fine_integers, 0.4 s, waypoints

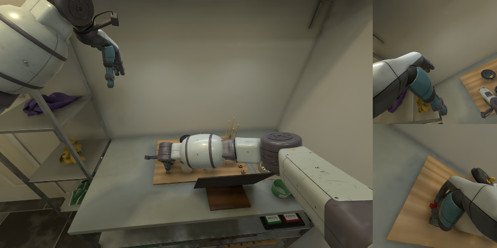R 709 22 14, -11 1 -99, 97 -20 -11, 8, tips 25 37 134, 27 74 136, 8 56 81. L 743 196 561, 0 0 -100, -100 0 0, 119, tips 22 14 152, 30 -130 154, 6 -130 154. Base. Camera 138 -10 748, 81 -10 -58, -12 -99 0
70867,2178,1445,-23702,-19421,1168,753,2464,3716,13357,2694,7444,13572,838,5574,8051,74295,19609,56121,-22199,22207,52,11900,2154,1362,15192,2991,-12959,15360,582,-13010,15448,0,0,0

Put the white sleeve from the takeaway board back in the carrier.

70865,2173,7473,-23703,-19417,1170,2514,2462,2597,13455,2475,8775,13476,837,5530,8934,74287,19605,56131,-22199,22206,52,11900,2154,1362,15192,2991,-12958,15360,582,-13010,15448,12,-5,-1
